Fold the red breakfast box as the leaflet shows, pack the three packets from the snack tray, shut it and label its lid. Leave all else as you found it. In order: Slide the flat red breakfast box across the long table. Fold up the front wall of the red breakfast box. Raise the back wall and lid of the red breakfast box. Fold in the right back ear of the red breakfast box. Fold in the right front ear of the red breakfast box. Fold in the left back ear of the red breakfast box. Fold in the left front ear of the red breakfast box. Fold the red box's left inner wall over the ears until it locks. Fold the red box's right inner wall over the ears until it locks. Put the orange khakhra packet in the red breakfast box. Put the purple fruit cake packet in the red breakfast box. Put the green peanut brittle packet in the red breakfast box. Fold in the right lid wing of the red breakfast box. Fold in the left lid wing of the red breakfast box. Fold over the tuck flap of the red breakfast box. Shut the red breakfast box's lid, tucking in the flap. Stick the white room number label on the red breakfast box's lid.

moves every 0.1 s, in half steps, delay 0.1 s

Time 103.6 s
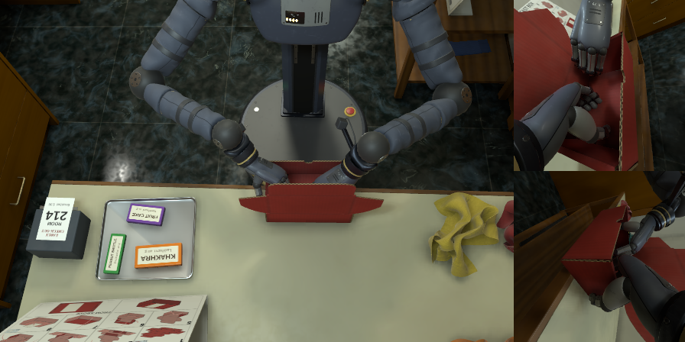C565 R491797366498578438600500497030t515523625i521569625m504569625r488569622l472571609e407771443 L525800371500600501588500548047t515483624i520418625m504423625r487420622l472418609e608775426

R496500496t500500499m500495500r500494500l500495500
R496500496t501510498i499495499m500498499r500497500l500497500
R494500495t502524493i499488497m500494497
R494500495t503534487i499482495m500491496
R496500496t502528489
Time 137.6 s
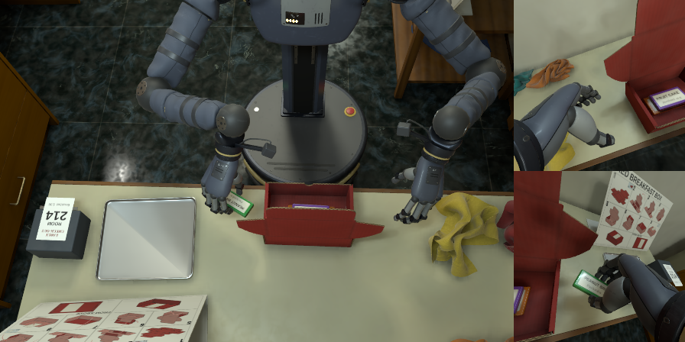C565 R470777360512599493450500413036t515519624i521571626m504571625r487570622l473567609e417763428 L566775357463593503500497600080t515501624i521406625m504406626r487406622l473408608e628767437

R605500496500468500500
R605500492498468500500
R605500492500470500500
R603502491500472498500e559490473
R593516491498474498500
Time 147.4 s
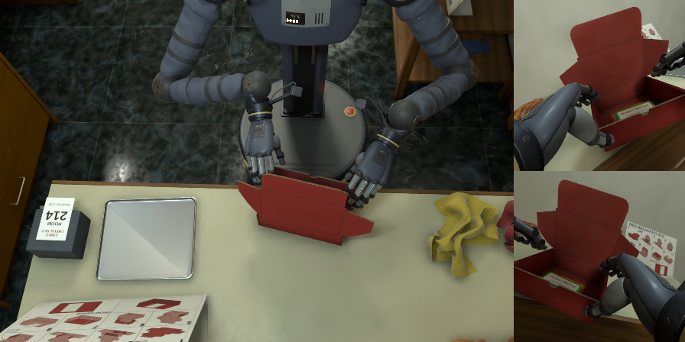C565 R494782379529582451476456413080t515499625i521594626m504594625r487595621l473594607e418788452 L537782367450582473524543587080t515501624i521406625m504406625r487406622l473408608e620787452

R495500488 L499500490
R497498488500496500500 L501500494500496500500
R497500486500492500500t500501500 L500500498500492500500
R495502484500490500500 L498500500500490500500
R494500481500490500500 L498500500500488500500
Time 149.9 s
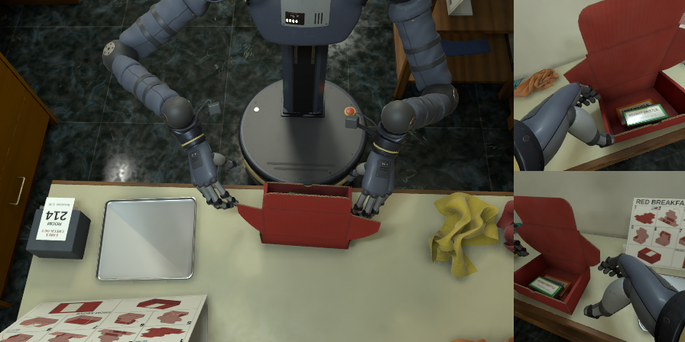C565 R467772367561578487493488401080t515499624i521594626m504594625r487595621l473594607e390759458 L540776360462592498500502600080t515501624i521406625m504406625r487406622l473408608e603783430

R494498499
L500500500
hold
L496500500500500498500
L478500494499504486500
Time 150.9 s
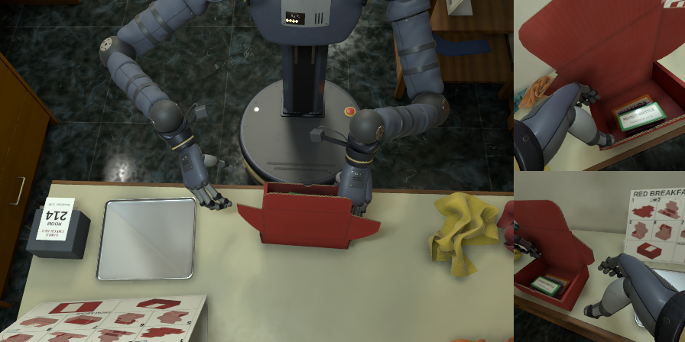C565 R464771367564576491494493400080t515499624i521594626m504594625r487595621l473594607e389758459 L529777356489599505506496600080t515501624i521406625m504406625r487406622l473408608e590774417

L478546500507504489500m500499500
L492546503508502497500
L497540506
L500530504502500500500e509508509
L502524504
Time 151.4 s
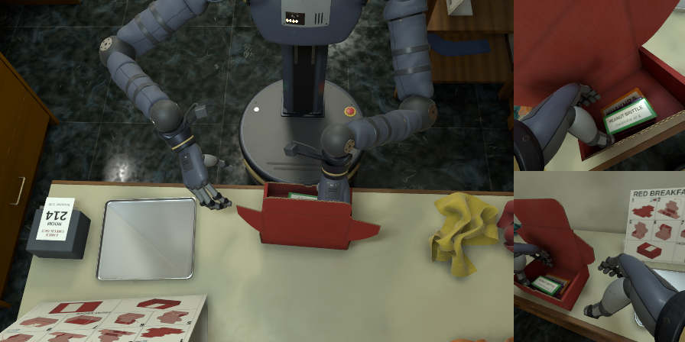C565 R464771367564576491494493400080t515499624i521594626m504594625r487595621l473594607e389758459 L523788357501599511509489599080t515501624i521406625m504405625r487406622l473408608e585775416

L502522502
L500522500
L500518500t500501500
hold
L500502500
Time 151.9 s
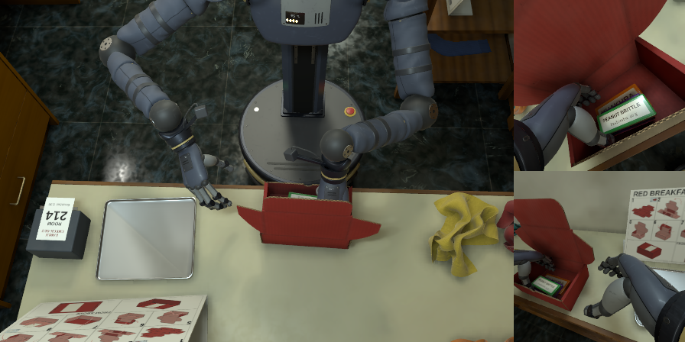C565 R464771367564576491494493400080t515499624i521594626m504594625r487595621l473594607e389758459 L523794357501599511509489599080t515500624i521406625m504405625r487406622l473408608e586776417

L501500494
L499500488
hold
hold
L499502506t501499500
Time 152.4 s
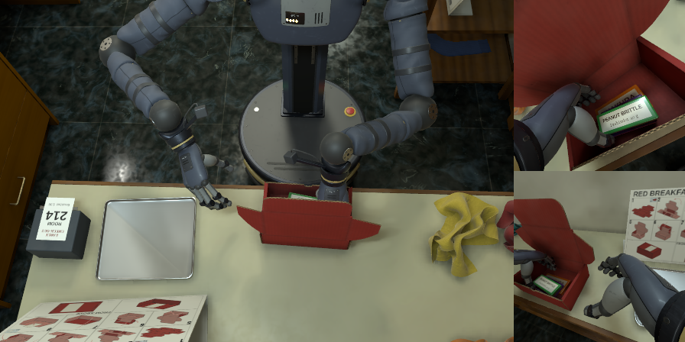C565 R464771367564576491494493400080t515499624i521594626m504594625r487595621l473594607e389758459 L523794355501599511509489599081t515501624i521406625m504406625r487406622l473408608e585776417

L499504512
L497508510
L494510503
L484508501498500500500
L474502502494500501500
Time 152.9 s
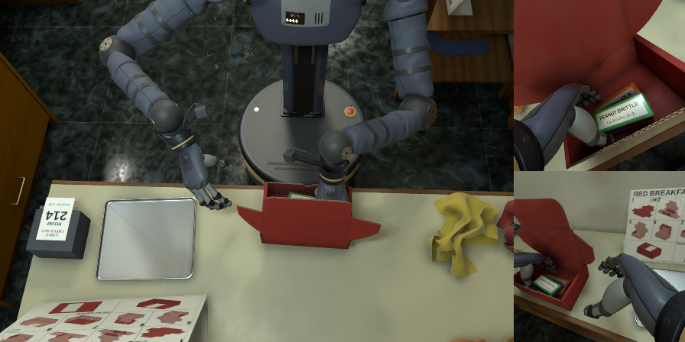C565 R464771367564576491494493400080t515499624i521594626m504594625r487595621l473594607e389758459 L522796357501599511509489599080t515500624i521406625m504405625r487406622l473408608e585777418

L466496501492500501500
L464496501492500501500
L464496501492500501500
L466496503492500501500
L470494501490500501500
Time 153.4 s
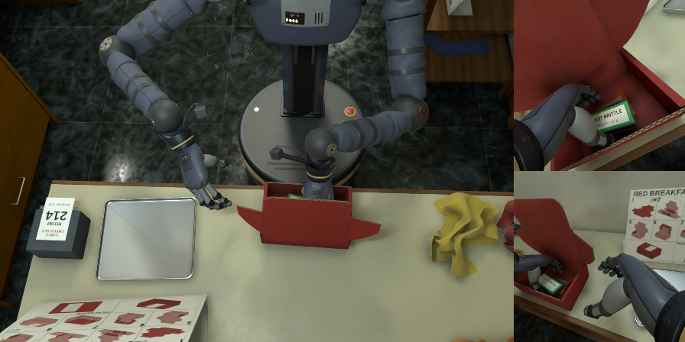C565 R464771367564576491494493400080t515499624i521594626m504594625r487595621l473594607e389758459 L513796357500600505509495599080t515501624i521406625m504405625r487406622l473407608e580778418

L474494500488500501500
L484494495486500501500
L495496491486500501500
L501494490484500503500
L501494492484500503500t499500500
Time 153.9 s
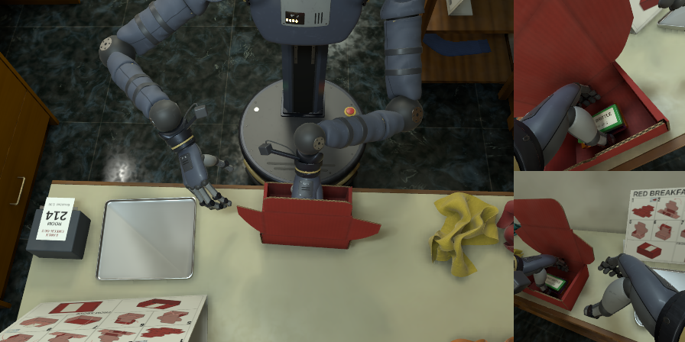C565 R464771367564576491494493400080t515499624i521594626m504594625r487595621l473594607e389758459 L508794356499600493509507599080t516501624i521406625m504405625r487406622l473407608e577779418

L500496496490500501500
L500496500
L503482506508500499500
L509464511516500497500e496472476
L521444510514500499500e517452463
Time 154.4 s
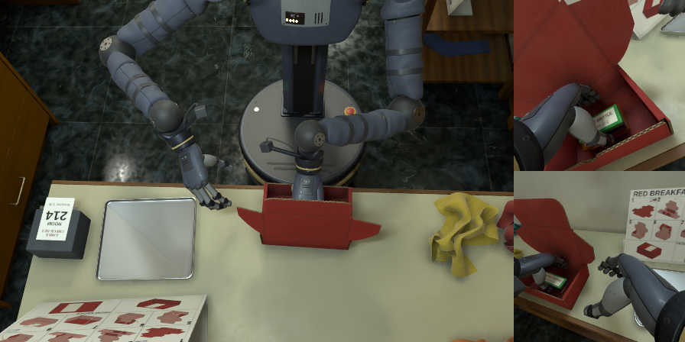C565 R464771367564576491494493400080t515499624i521594626m504594625r487595621l473594607e389758459 L508792355499599488509513599080t515501624i521406625m504405625r487406622l473407608e578779418

Re496494500 L542432504508500501500e535454471
L566440500507498513500e553478495
L587458498510496525500
L599484497513494535500
L599502495512494541500
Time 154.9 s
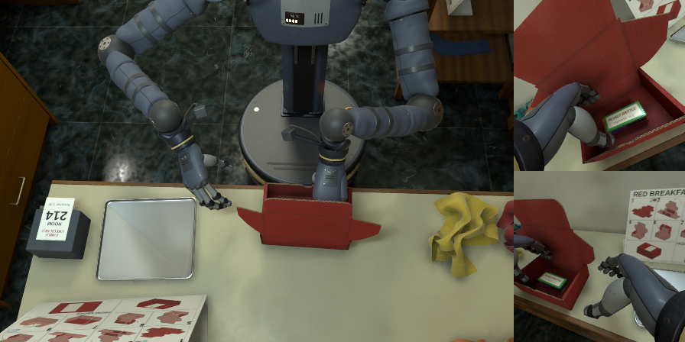C565 R464771367564576491494493400080t515499624i521594626m504594625r487595621l473594607e389757459 L521777356490599497507503600080t515501624i521406625m504405625r487406622l473407608e590772415

L583508496511494537500
L560506498508496527500
L530504499503498512500
hold
L500500500
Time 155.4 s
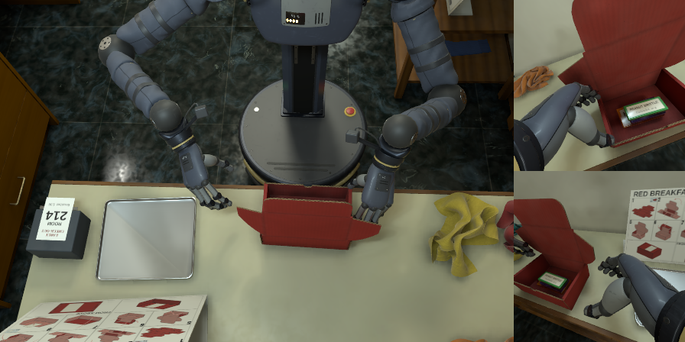C565 R464771367564576491494493400080t515499624i521594626m504594625r487595621l473594607e389757459 L539778356463593504503497600080t515501624i521406625m504405625r487406622l473407608e605778426

hold
R500500496 L502502500
R500500480 L500514498500498500500
R498500462500502500500 L500524498
R495500441 L500526498
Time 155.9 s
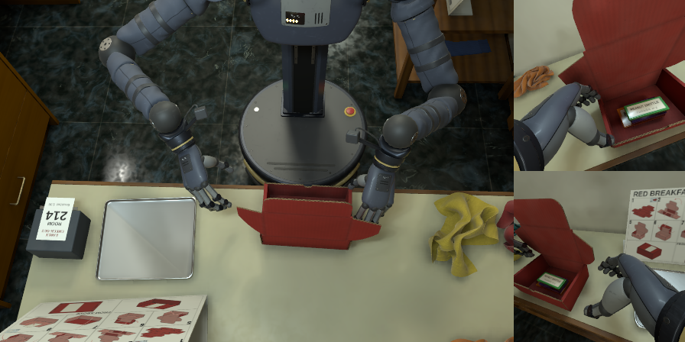C565 R464771365564576491494493400080t515499624i521594626m504594625r487595621l473594607e390758458 L540779356463593504502497600080t515501624i521406625m504405625r487406622l473407608e605778427

R498500434498504500500 L504522500
R517500451 L504520502
R532500475 L504528502502500500500
R539500490 L504536502i499500501
R535502493 L504544504
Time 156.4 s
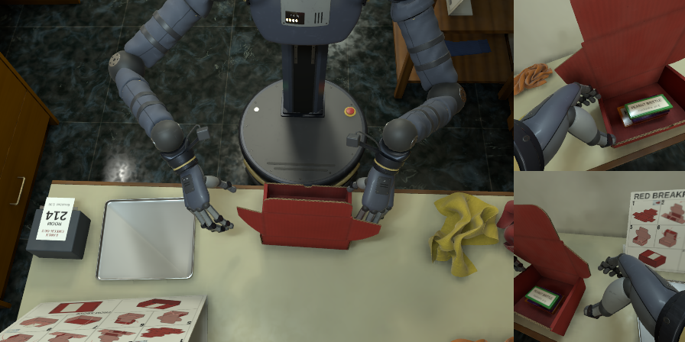C565 R467771353564576489492493401080t515499624i521594626m504594625r487595621l473594607e397761447 L540782355462592503502498600080t518501624i522406625m504405625r487406622l473407608e606780429

R521502494 Lt495500500
R507502495 L500544502t493500500i496500500
Li496501500
Lt491500500i495501500
Lt490500500
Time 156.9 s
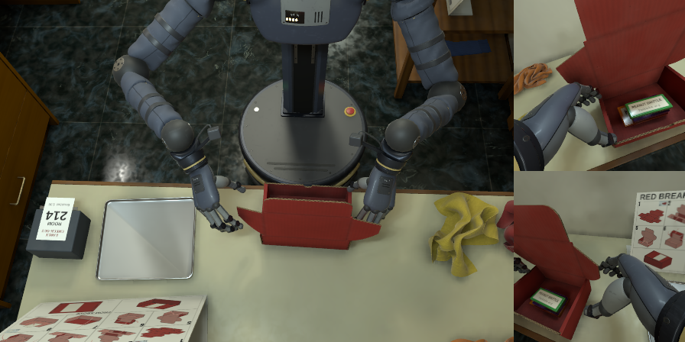C565 R472771353564576489492492401080t515499624i521594626m504594625r487595621l473594607e399762445 L541782355461592503503498600080t520500624i524405626m504405625r487406622l473407608e607780429

Lt489500500i494501500
R503504492 Lt489500500
R503506490 Lt488500499i494501499
R503506490 Lt488500499i494501499
Lt488500499
Lt488500499
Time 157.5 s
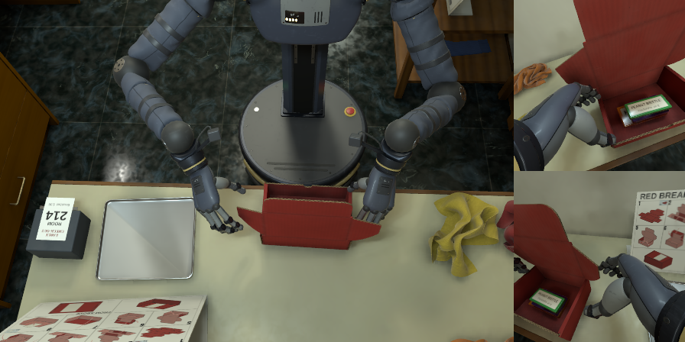C565 R472771352564576489492493401080t515499624i521594626m504594625r487595621l473594607e400762445 L540782355461592503503498600080t517501624i522405625m504405625r487406622l473407608e606780429

R501502494 Lt488500499
Lt488500499
R503504508 Lt487500499
R507504529 Li495502501
R510502543500502500500
R516504546 Lt486500499
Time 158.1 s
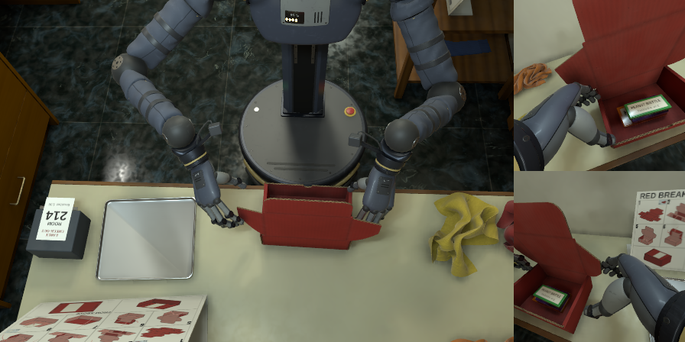C565 R472771357564576489492492401080t515499624i521594626m504594625r487595621l473594607e398762447 L540782355461592503503498600080t516501625i521405625m504405625r487406622l473407608e606780429

R522504540498500502500
R527504535496500502500 Ll500498499
R522504522496500500500
R514504505i500496500 Lt487500498
Li497502500
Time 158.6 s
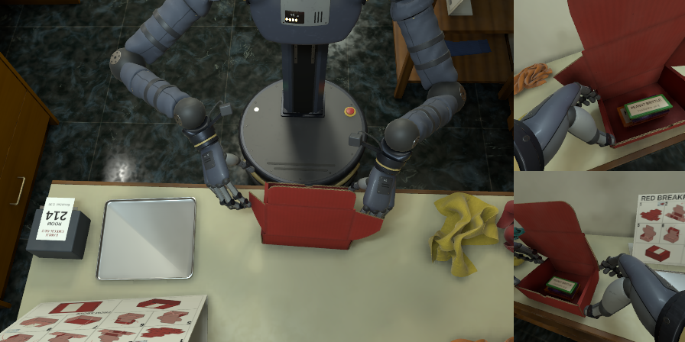C565 R477771367564575485490489401081t515499624i521597625m504594625r487595621l473594607e395764453 L540782355461592503503498600080t515501625i520406626m504405625r487406622l473407608e606780429

Ri501495500
hold
L498548504i498502499
Ri500496501 L494548503
R516504497 L491548505
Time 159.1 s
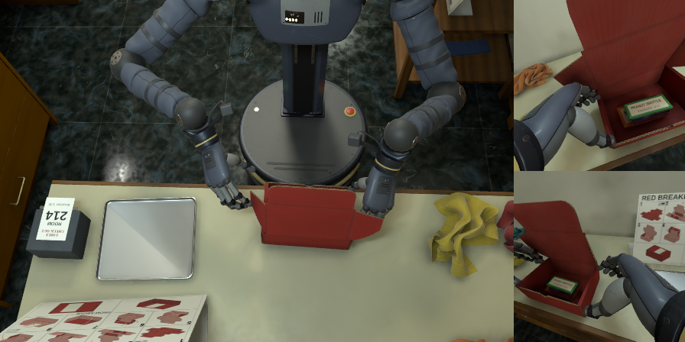C565 R477772367564576485490489401080t515499624i521595625m504594625r487595621l473594607e396764453 L540782355461592503502498600081t514501624i520406625m504405625r487406622l473407608e606780429

R538504501 Li499502500
R558504499498504502500 Lt489499499i499502501
R569504490494510501500e546530462 Lt489499499
R570506476490514501500e556534459 Li500502501
R566508464486518503500i501500500 Lt489499499
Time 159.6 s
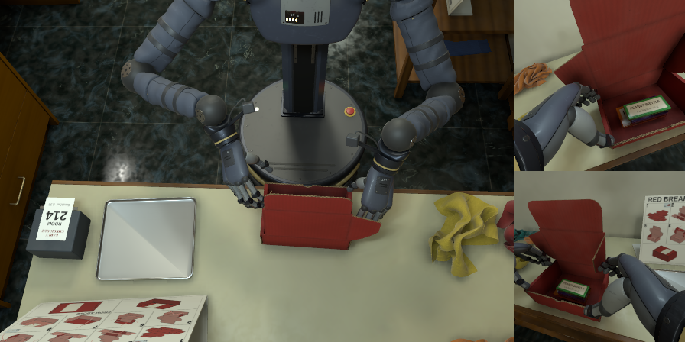C565 R490772366562575480485486402079t515499624i520592626m504594625r487595621l473594607e402769447 L539782355461592503502497600080t514501624i520405625m504405625r487406622l473407608e605780428

R554510455486518505500i501501500 Li500503501
R545510448486514503500 Lt490499499
R531510445490512503500i501502500 Li500503501
R519508448494508503500i501503500
R504504480500500500500
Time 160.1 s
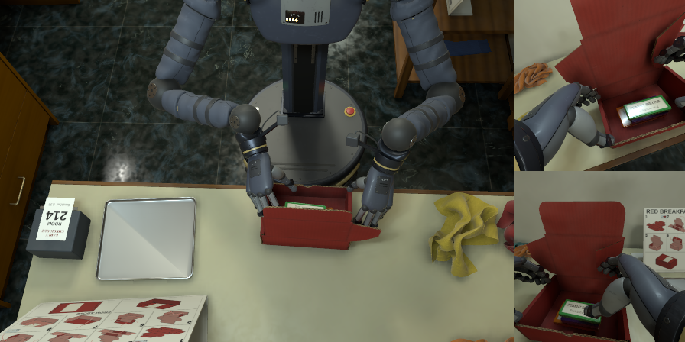C565 R501773354556574463473474407079t515499624i521592626m504594625r487595621l473594607e419777438 L539782356461592503501497600080t514501624i521405625m504405625r487406622l473406608e605780428

R490502521508492497500 Li500503501
R468500543512486497500i499500500
R450498544514482497500e426466535 Lt489499500
R437498530516482497500i499501499
R428500515516482497500
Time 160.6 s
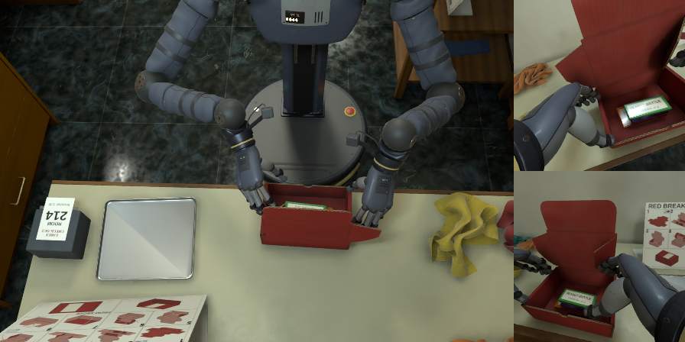C565 R494772363561575474482482403080t515499624i521594626m504594625r487595621l473594607e411774442 L540782355461592503501497600080t515500624i521405626m504405625r487406622l473406607e606780429

R440504498516488505500 L496536502
R459510484517494516500 L498518500
R488520477520500524500 L505500494500502500500t490500499i500503500
R510522477520506528500 L515482493498502504500
R518520482517508530500 L539470492495504514500t504501500
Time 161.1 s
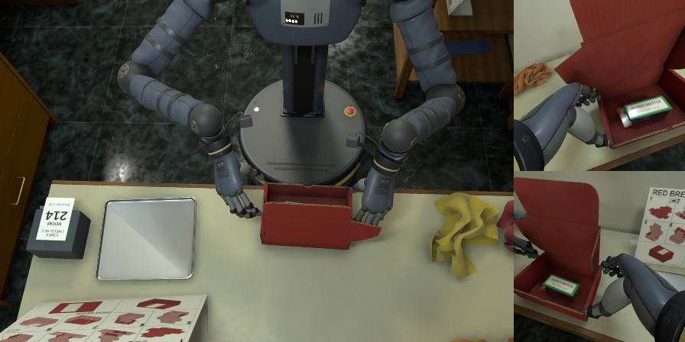C565 R483776361552585491489496401080t515499624i521594625m504594625r487595621l473594607e402764443 L540781355461592504502497600078t505500624i521408626m504405625r487406622l473406607e605780428

R517516486514506527500 L565468492494506524500t509501500i500498499
R511512489508504517500 L579474491491508529500t509501500
R507506495503502506500 L581476489491506531500
Ri501500501 L567480492493504528500t502500500i500499500
L549486494494504520500
